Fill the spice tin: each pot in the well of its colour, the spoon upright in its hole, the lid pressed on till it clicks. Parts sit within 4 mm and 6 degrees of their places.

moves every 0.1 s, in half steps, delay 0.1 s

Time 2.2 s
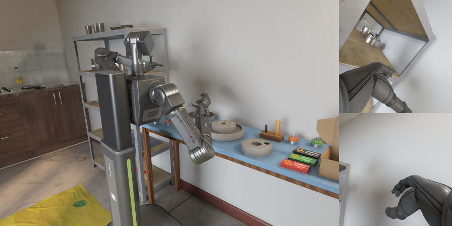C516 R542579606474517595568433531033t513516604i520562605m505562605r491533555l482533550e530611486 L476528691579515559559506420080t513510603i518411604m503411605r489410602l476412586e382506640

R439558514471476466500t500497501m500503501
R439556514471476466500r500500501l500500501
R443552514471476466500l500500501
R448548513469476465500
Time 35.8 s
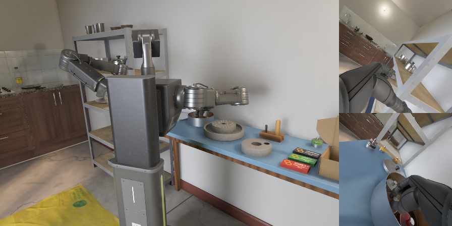C516 R545621636492598520451479585005t511532604i520547605m505551605r492536547l482535542e585562541 L422528645540515590591506459080t513510603i518411604m503411605r489410602l476412586e365508555

Ri500501500m500501500
R497498497t500498500i500502500m500501500
R497496497t500498500i500503500m500502500
R497490497t500497500i500503500m500503500
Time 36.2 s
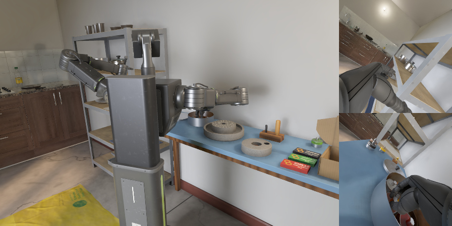C516 R545621636492598520451479585008t511530604i520549605m505553605r492536547l482535542e585562541 L422528645540515590591506459080t513510603i518411604m503411605r489410602l476412586e365508555

R497476497t501489500i500510500m500509499r500499503l500499503
R502458494500502500500t501488500i500511500m500509499l500499502
R519438479500510500500t501490501m500506500r500498506l501498505
R543420463501520498500i500505500r500500503l500499502
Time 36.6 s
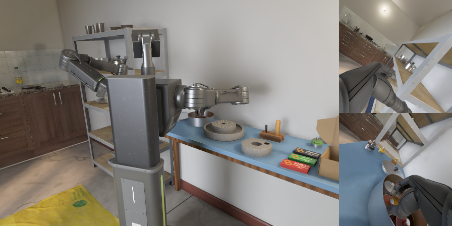C516 R545617636492598520452479585027t512520604i520559605m505561605r492535549l482534544e586561541 L422528645540515590591506459080t513510603i518411604m503411605r489410602l476412586e365508555

R565410447503528499500r500500503l501499504
R578408438503536499500r500500502l500499503
R587414431504540499500
R594424427504544499500r500500502e537464401
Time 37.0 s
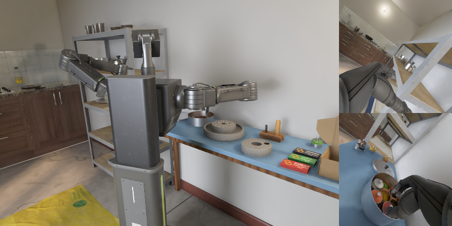C516 R556603628496597522465478591033t512517605i520562605m505562605r492535553l482533549e592554531 L422528645540515590591506459080t513510603i518411604m503411605r489410602l476412586e365508555

R602436421504546499500r500500501
R608450416502544501500
R613462414502542501500r500499501
R615472412502540501500
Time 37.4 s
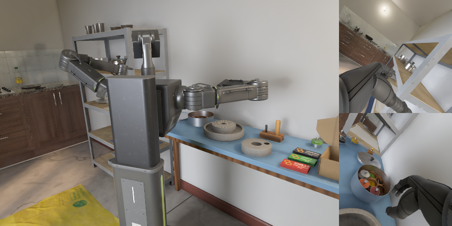C516 R575592614502597525491475597033t512517605i520562605m505562605r492534555l482532549e599549510 L422528645540515590591506459080t513510603i518411604m503411605r489410602l476412586e365508555

R615480412503536499500
R615488412503534499500
R616494410503534499500
R618496411503534499500
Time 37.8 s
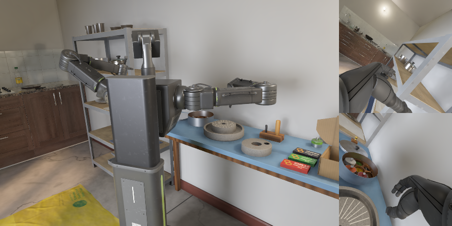C516 R592589603507596526508474596033t512517605i520562605m505562605r492534556l482532549e600550497 L422528645540515590591506459080t513510603i518411604m503411605r489410602l476412586e365508555

R618498411503536499500
R617500413503536499500
R617502413503538499500
R615502412503538499500
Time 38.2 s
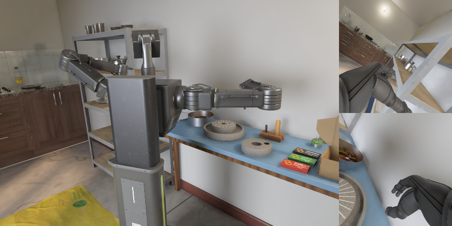C516 R612588589512596525527472592033t512517605i520562605m505562605r492534556l482532549e599551482 L422528645540515590591506459080t513510603i518411604m503411605r489410602l476412586e365508555

R615500412503538499500
R616500410503538499500
R618500411503536499500
R618502411503534499500
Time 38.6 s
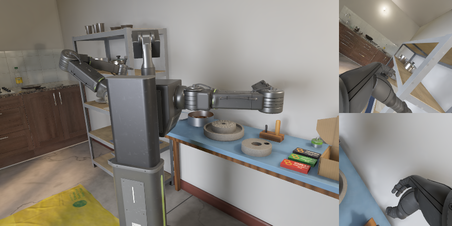C516 R631589575517596524545471584033t512517605i520562605m505562605r492534556l482532549e596552472 L422528645540515590591506459080t513510603i518411604m503411605r489410602l476412586e365508555

R617504413503534499500
R617508413503534499500
R617514413503534499500
R615520414503536499500
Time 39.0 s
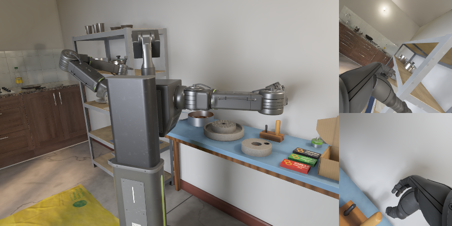C516 R653590560522595521562469573033t512517605i520562605m505562605r492534556l482532549e594552466 L422528645540515590591506459080t513510603i518411604m503411605r489410602l476412586e365508555

R612532416503540499500
R610540417503544499500
R604556421503544499500
R598568428503544497500
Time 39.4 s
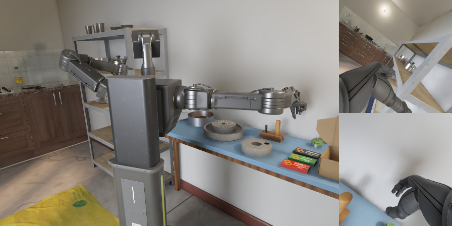C516 R670594548525595518575469559033t512517605i520562605m505562605r492534556l482532549e594552466 L422528645540515590591506459080t513510603i518411604m503411605r489410602l476412586e365508555

R590580434503540497500
R579586441503534497500
R560576454501530498500
R541562469501524498500e516514555
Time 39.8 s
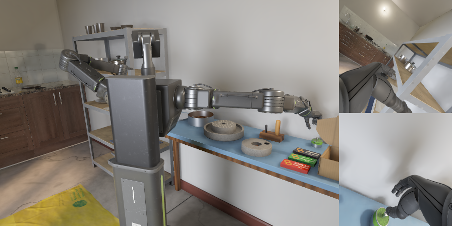C516 R685607537529595514585467541033t512517605i520562605m505562605r492534556l482532549e596553472 L422528645540515590591506459080t513510603i518411604m503411605r489410602l476412586e365508555

R520540483501520498500e512510543
R506524494e509506532
R499512497501508498500e506506521
Re505504516
